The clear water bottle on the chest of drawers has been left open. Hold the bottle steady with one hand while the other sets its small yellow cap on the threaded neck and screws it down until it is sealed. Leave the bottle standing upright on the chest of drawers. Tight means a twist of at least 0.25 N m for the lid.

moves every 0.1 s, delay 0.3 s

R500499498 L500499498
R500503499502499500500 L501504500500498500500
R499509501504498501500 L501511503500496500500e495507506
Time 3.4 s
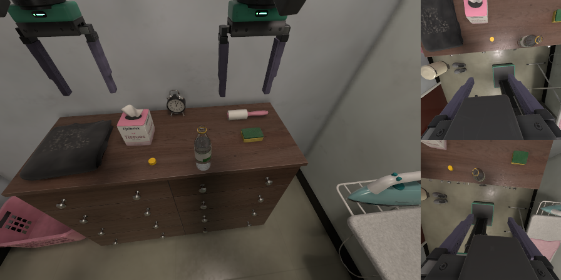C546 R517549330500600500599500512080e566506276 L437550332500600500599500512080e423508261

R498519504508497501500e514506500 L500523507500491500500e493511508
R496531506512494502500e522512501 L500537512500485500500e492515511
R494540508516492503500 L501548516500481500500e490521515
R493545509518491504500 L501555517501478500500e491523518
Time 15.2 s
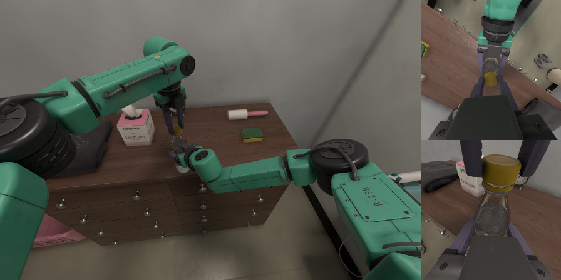C546 R468629362452553570582500557060e562571298 L472600356500600500426500433030e438542289

hold
hold
R499500499500498500520 L500502498500502500525
hold
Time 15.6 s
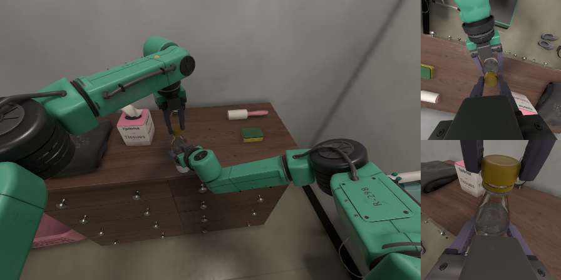C546 R468629362452553570583500556060e562571299 L472600356500600500411500455030e438542289

hold
L499499499
R501498498
R503496495 L500494497
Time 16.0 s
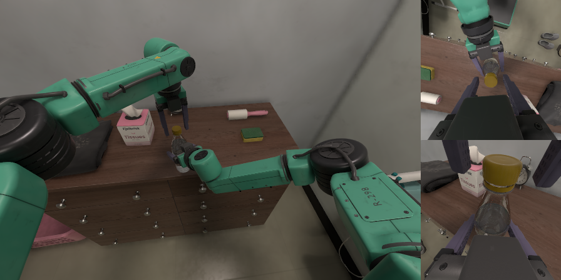C546 R468629362452553569582500557080e562571298 L472600356500600500410500456055e438543288

R506493492 L500488496
R510488485 L499479493
R515483478e519488497 L498472488
R519479472e525486494 L497469478
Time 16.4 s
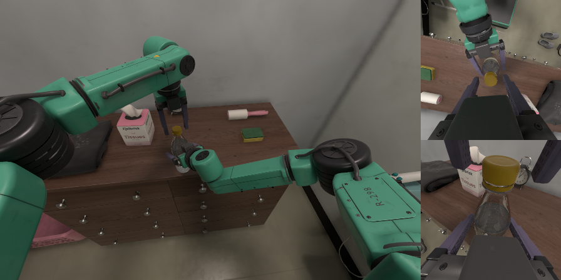C546 R469628360451553569582500558080e563571298 L472599355500600500410500456055e438542288

R520476469e525487492 L495469470
R520477469e525488490 L494475465
R518480472e521490490 L494483466
R513485481 L495490474
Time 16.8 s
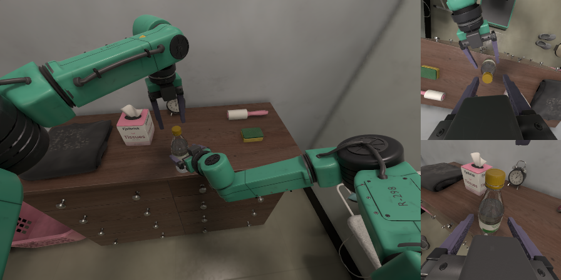C546 R476620350451553569582500558080e572566296 L471587349500600501410500457055e433537285

R508491489 L497495484
R504496495 L499499492
hold
hold
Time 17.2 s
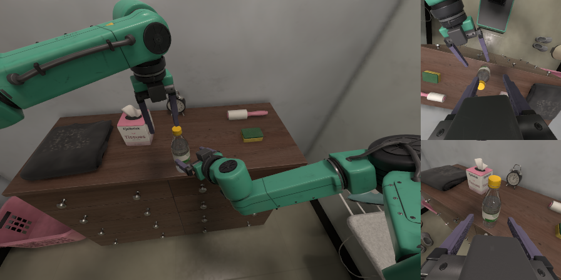C546 R483613341451553569582500558080e582562293 L468580337500600501410501457055e422533280

hold
L500499498
hold
hold
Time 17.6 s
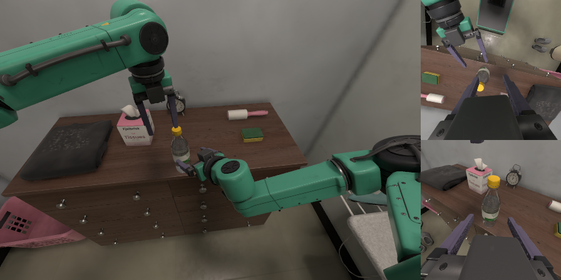C546 R483612340451553569582500558080e583562291 L468580336500600500410500456055e420533279

hold
hold
hold
hold
